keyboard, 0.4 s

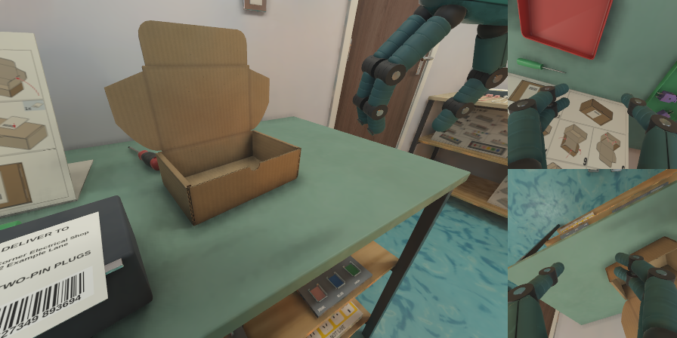R 171 54 225, -10 98 19, -99 -8 -13, 74, tips 0 -51 146, 12 41 147, -12 40 147. L -505 76 72, -7 98 19, -76 7 -65, 77, tips 0 52 146, 12 -42 147, -12 -42 147. Base. Head -7 28. Camera 220, 0 47 88, 100 0 0

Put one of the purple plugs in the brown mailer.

R> x30 thumb 0 12 0 index 0 -10 0 middle 0 -11 0 L> a30 f4 s36 k1 q15 x25 thumb 0 -11 0 index 0 7 0 middle 0 6 0
